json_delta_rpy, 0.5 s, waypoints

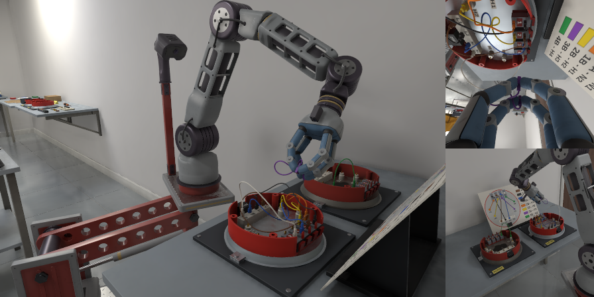R 395 -540 193, -60 -27 -75, 41 -91 0, 0, tips 19 -8 146, 18 7 144, -18 7 146, -18 -8 146. Base. Camera 23 -1037 414, 34 90 -27, 93 -36 -2

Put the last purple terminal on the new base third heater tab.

{"arm": {"position": {"x": -13.8, "y": -11.9, "z": -75.3}, "rotation": {"roll": -1.6, "pitch": 2.5, "yaw": 0.5}, "thumb": {"thumb_x": 0.0, "thumb_y": 24.0, "thumb_z": -14.0}, "index": {"index_x": 0.0, "index_y": -31.0, "index_z": -20.0}, "middle": {"middle_x": 0.0, "middle_y": -35.0, "middle_z": -24.0}, "ring": {"ring_x": 0.0, "ring_y": 36.0, "ring_z": -24.0}}}
